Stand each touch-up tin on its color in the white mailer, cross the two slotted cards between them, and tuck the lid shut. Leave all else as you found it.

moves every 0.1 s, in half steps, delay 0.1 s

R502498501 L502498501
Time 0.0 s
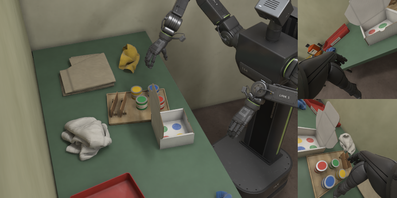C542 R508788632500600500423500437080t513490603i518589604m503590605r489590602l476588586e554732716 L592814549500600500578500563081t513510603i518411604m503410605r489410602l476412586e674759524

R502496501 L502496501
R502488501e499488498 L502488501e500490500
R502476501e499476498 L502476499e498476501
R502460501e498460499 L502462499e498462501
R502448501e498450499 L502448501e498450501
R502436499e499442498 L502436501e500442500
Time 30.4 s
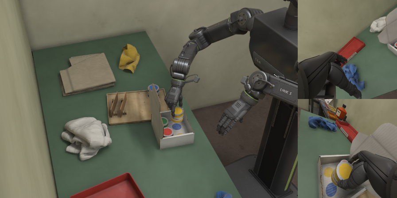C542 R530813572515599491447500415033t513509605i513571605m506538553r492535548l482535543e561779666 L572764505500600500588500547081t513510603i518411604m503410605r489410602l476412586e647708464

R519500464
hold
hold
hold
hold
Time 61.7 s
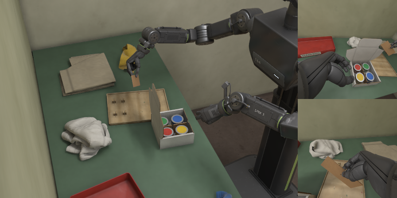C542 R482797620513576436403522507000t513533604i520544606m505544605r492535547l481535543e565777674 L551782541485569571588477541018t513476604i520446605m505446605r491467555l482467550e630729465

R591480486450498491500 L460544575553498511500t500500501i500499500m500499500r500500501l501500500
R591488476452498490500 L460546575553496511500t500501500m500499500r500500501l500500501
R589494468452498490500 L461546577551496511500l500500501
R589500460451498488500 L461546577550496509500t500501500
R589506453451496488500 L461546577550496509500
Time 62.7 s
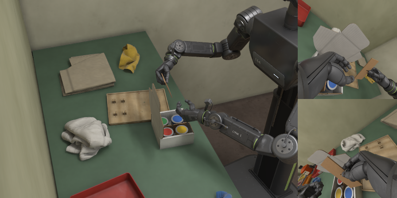C542 R517795603521518404407534486000t513533604i520544606m505545605r492536547l481535543e599795670 L534797572477507597591466524018t513476604i520445605m505446605r491466556l482467551e622774486

R563522448467498494500
R541514466
hold
R509502494
hold
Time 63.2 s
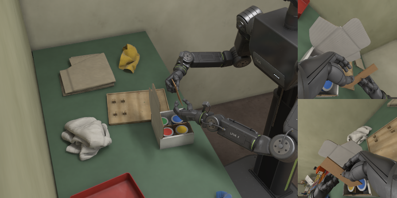C542 R527798595523501403408533479000t512534604i520544605m506545605r492536547l481535543e611799661 L532799574476500597591466522018t513476604i520445605m505446605r491466556l482467551e622780492

hold
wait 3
L504496501
hold
hold
hold
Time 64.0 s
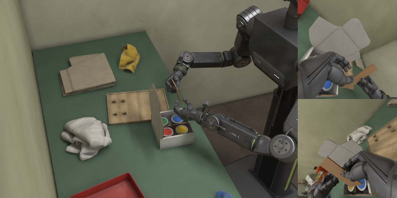C542 R527798595523501403408534479000t512534604i520544605m506545605r492536547l481535543e611799661 L532799575476500597591466523018t513476604i520445605m505446605r491466556l482467551e622780492

hold
L501498510499498504500
L498496523496496507500
L497494534496494507500
L494494539496496507500
L493496537
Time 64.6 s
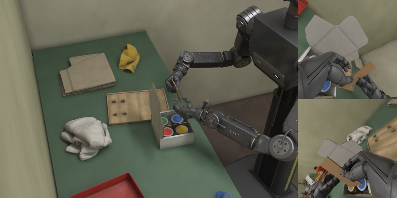C542 R527798595523501403408534479000t512534604i520544605m506545605r492536547l481535543e611799661 L532798578474501597592469525018t513476604i520445605m505446605r491466556l482467551e622783495

L494500533499498502500
L497498521
hold
hold
Lt500497500i500502500m500502500
